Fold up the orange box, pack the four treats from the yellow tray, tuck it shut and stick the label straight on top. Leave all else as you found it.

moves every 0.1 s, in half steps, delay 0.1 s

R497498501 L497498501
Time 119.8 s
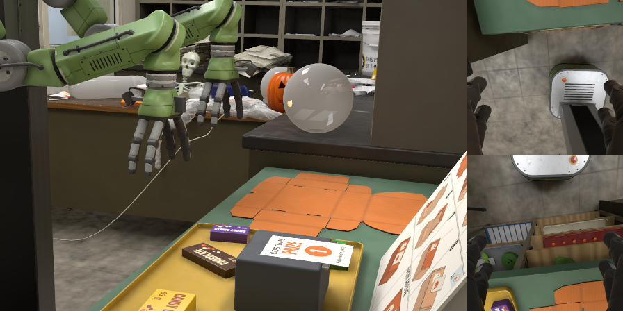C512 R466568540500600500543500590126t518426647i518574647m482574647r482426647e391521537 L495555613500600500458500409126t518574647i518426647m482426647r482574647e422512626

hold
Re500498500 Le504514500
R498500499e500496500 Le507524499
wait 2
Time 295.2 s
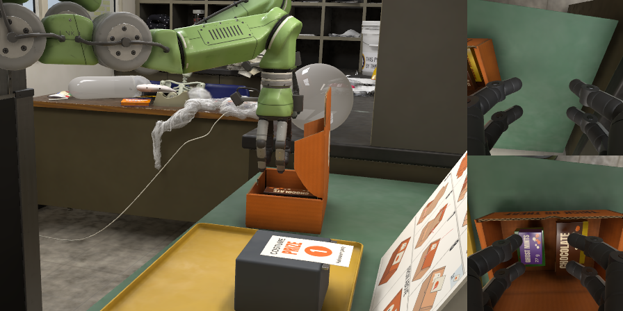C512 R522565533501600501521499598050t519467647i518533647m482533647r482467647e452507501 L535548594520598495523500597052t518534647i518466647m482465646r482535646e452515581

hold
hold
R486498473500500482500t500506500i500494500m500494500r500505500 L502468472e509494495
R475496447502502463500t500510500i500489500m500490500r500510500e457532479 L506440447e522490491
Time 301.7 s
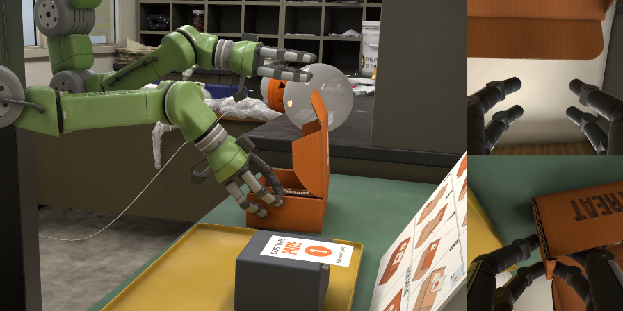C512 R520580510569573501521479596004t518489646i518509646m482514646r482494646e406529481 L539519539597510479521500598053t518534647i518465647m482466647r482534647e412538586

L511534496500500500500
L485532504
L475526506
L476530504i500501500
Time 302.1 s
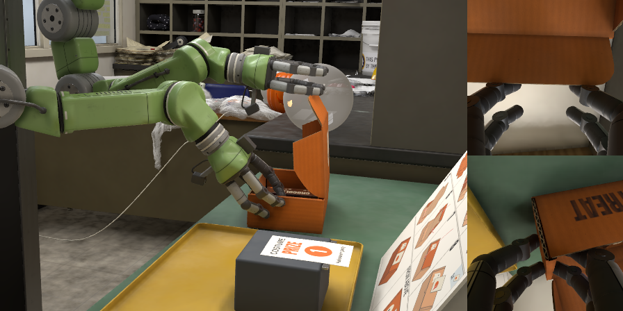C512 R521580510569573502521479596004t518489646i518509646m482514646r482494646e406529481 L542525538597510479521500598053t518534647i518465647m482466647r482534647e416540584

L481534502
L486538502i500501499m500500499
L490542502501500503500
L495536502503500513500t501500500
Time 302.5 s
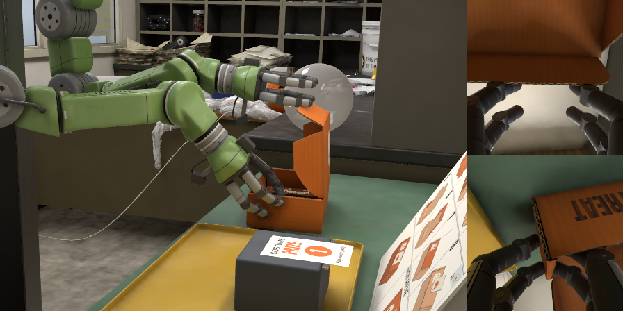C512 R520580510569573502521479595004t518489646i518509646m482514646r482494646e406529481 L538531539597510479521500598053t518535647i518466646m482466647r482534647e411540587

L499526502506498523500
L499520502507498535500
L498516499509500545500
L504512497509500549500
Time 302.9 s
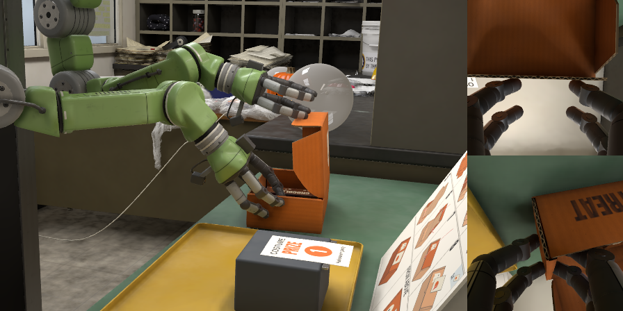C512 R520580510569573502521479595004t518489646i518509646m482514646r482494646e406529481 L538537540593531480520500598052t518534647i518466646m482466646r482534647e412539586

L509510495511500550500i500500501
L513508495511502550500
L515506496511502550500
L515506496511500550500
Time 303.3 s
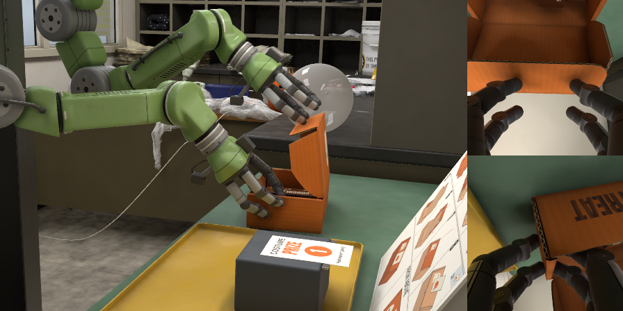C512 R520580510569573501521479595004t518489646i518509646m482514646r482494646e406529481 L539539539579559483521500598052t519535647i518466646m482466646r482534647e427535578

L515506496511500550500
L515504496511500550500i500498501e601454463
L515504496511500550500
L517504497512500548500
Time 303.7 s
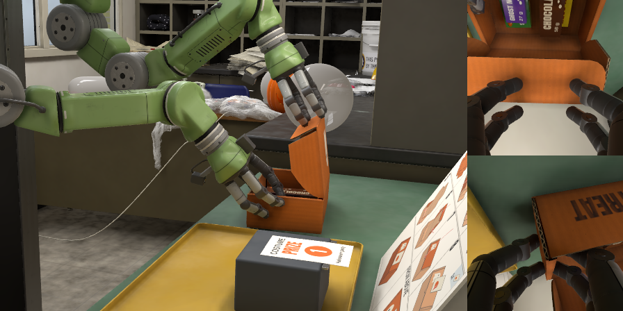C512 R520580510569573501521479595004t518489646i518509646m482514646r482494646e406529481 L542541538548587489521501598052t519535647i518467646m482466646r482534647e447527570

L515506496512500548500
L513506497511500550500i500497501
L510506498511500546500r500500499
L507512499507500530500
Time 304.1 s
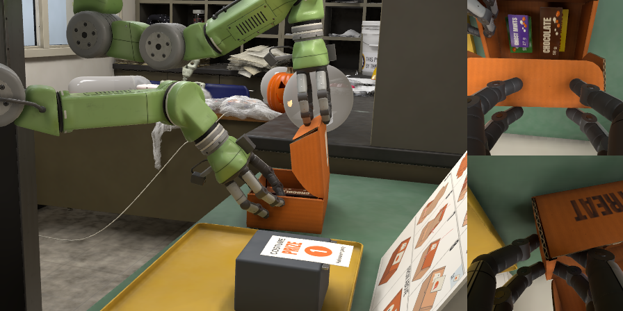C512 R520580510569573501521479595004t518489646i518509646m482514646r482494646e406528481 L544542538513599497521501598052t519535647i518467646m482466646r482534647e467511564

L500520500503498513500i500497501
L482524505499498493500
L465524507496500476500i500497501
L454524508496500471500r500501501
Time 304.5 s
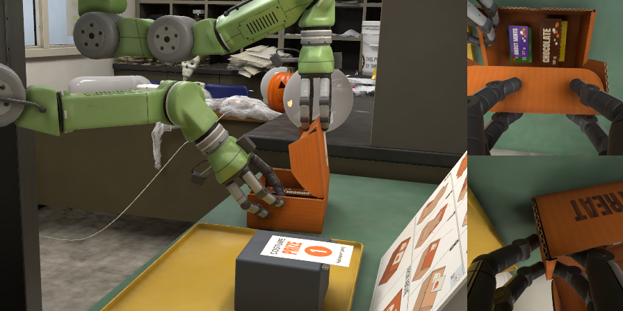C512 R521580510568573502521479595004t518489646i518509646m482514646r482494646e406528481 L543545538508600497521501598053t519535647i518466647m482466646r482534646e470507563

L454524508497500474500
L471518506497500483500m500499501
hold
hold
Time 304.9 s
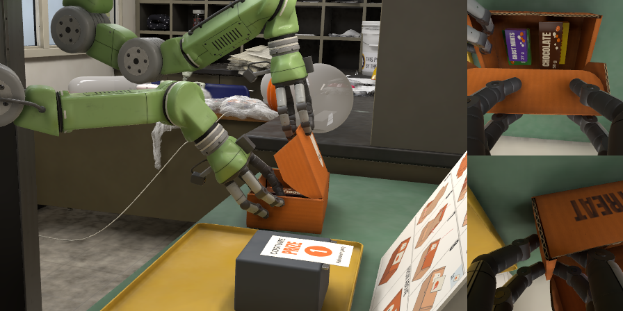C512 R520580510569573501521479595004t518489646i518509646m482514646r482494646e406529481 L535548540524597494522500598053t519535647i518465647m482466646r482534647e455519568

hold
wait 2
Rt500511495i500483492m500481492r500518491
R497496501t500504499i500494498m500493498r500506498
R497494501t500499500i500501500m500501500r500499500
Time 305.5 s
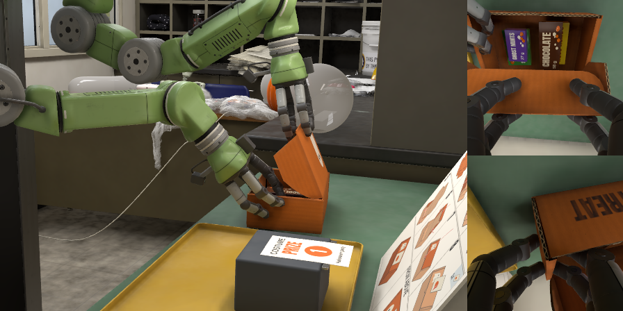C512 R520580510569573501521479595005t518489646i518509646m482514646r482494646e406528481 L536549540524597494522501598053t519535647i518465647m482466647r482534647e455519568

R496488500t500499500i500501500
R481460502496500500500t500499499i500501499m500501499r500499499
R463434498492500503500t500498499i500502499m500502499r500498499
R454438466491500509500t500494500i500507499m500506500r500493500 Lr500500499
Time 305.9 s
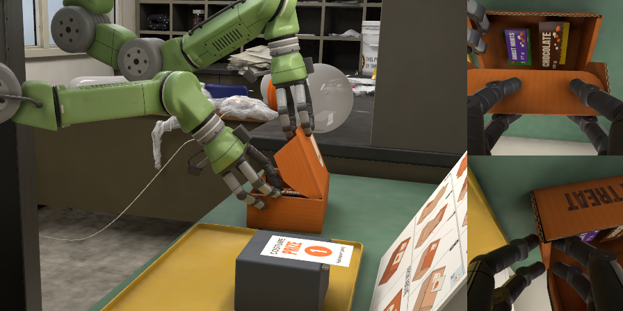C512 R518574510569573500521481596010t518487646i518512647m482516646r482492646e405527480 L536549540524597494522501598053t519535647i518465647m482466647r482534647e455519568

R451452431492498516500t500491501i500511500m500509501r500486501e463486489
R452460416493498519500t500494501i500509501m500506501
R454462422494498517500t500497500m500502500r500492500 Li500499500
R470476452t500499500 L493508501500498496500m500500499
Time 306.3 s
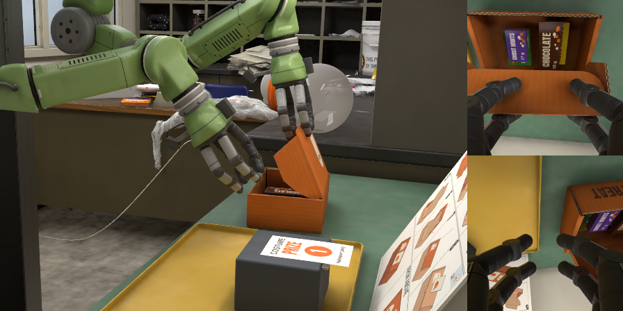C512 R507563496561580497521487597027t518479647i518522646m482523647r482480647e397523478 L536549540524597494522501598053t519535647i518465647m482466647r482534646e455519568

R488494483497500505500m500499500 L485514504499498488500
L475524506498500481500r500500501
L465534507494500475500m500499500
L462542508494500471500t499500500m500499501
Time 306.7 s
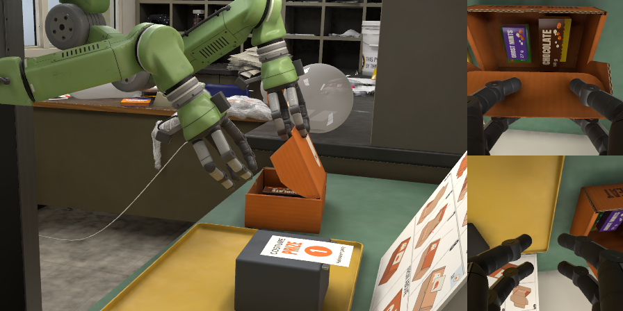C512 R505561492558582497521489597028t518478647i518522647m482522646r482478647e394521478 L533551540534594492521501598053t519535647i518465646m482466645r482535646e448524570

L462550510495500469500i500499501
L464552509495500469500m500499501
L470546507495500469500
L479536507496500480500i500501500m500501501
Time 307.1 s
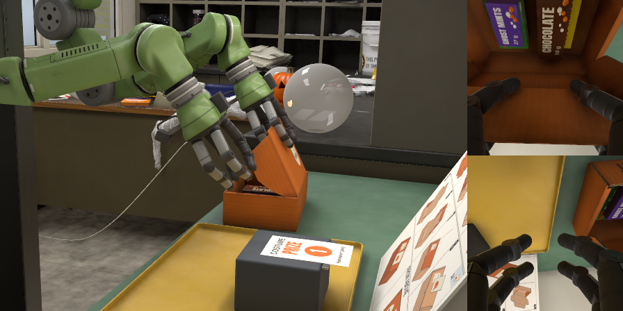C512 R505561492558582496521490597028t518478647i518522647m482522646r482478647e394521478 L527557541555582488521501598054t518535647i518464647m482464647r482536647e429533577

Lr500497500
L493536505501500498500m500503500
Li500501500
Lm500504500r500496500
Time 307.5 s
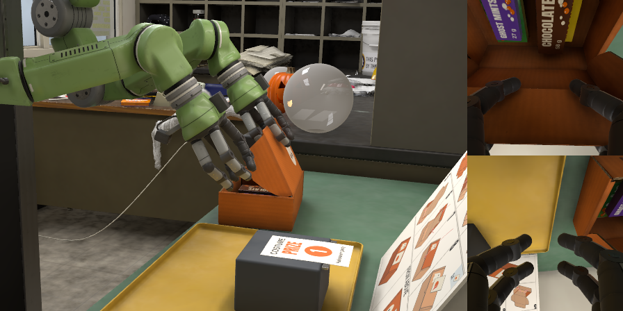C512 R504561492558582496521490597028t518478647i518522647m482522646r482478647e394521478 L526556541560579487521500598054t518535647i518465647m482463647r482536647e423534580

Lm500504500
Li500502500r500496500
Lm500504500r500496500
R504500502 Li500502499m500505500r500495500
Lt500499500
hold
Lm500505500r500495500
hold
R505504503511498505500 L493530505m500506500
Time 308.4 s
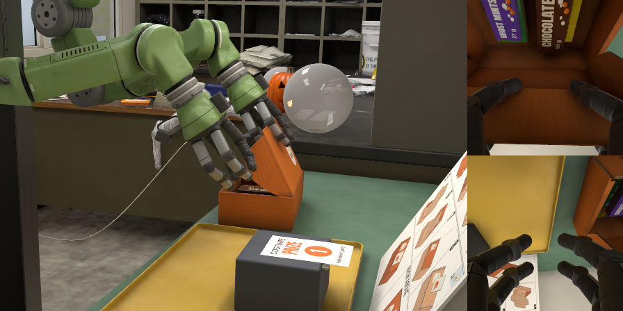C512 R505561492558582496521490597028t518478647i518522647m482522646r482478647e394521478 L526556541560579487521500598052t518534647i518466646m482464647r482535647e423534580

R513514502531494513500e524516514 L494524504r500495500e482504509
R518520500545492518500 L496516503e488504505
R521522499548492519500e551518509 L497508501e488504507
R521520503548488519500 L497504501499500497500i500500501
